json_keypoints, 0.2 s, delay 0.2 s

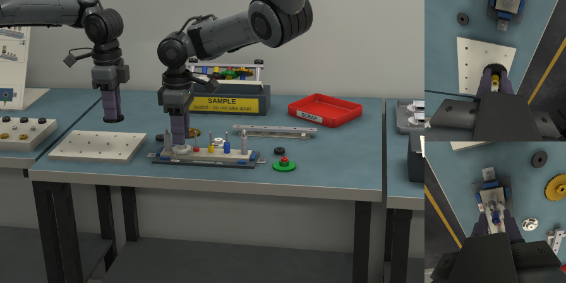R 353 42 58, 0 0 -100, 100 0 0, 34. L 355 207 109, 0 0 -100, -100 0 0, 18. Base. Camera -1122 -388 693, 89 22 -39, 22 -98 -4
{"right": {"points": [353.1, 41.6, 178.3, 326.4, 42.0, 58.2, 380.0, 42.0, 58.3]}, "left": {"points": [354.8, 206.8, 229.5, 336.0, 207.0, 109.5, 373.9, 207.1, 109.5]}, "base": [0.0, 0.0, 0.000]}

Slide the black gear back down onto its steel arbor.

{"right": {"points": [351.4, 22.2, 220.0, 324.7, 22.7, 100.0, 378.3, 22.7, 100.0]}, "left": {"points": [354.8, 183.8, 229.4, 344.8, 184.1, 109.4, 364.9, 184.1, 109.4]}, "base": [-0.1, 0.1, 0.000]}
